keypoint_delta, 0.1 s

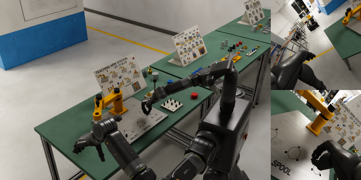R 42 1163 1548, 0 100 0, -76 0 65, 3, tips 16 39 124, 23 55 125, 6 57 125, -10 42 57, -22 41 51. L -211 852 857, -1 100 0, 83 0 -56, 96, tips 15 12 123, 21 -106 124, 4 -106 125, -13 -107 122, -28 -104 102. Base. Camera 1234, -2 53 85, 100 3 0

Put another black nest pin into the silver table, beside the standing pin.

R455503464496500503503500497t501512496i499493498m500495498r500501499l500501499 L500500500500501500500500500 B500500500
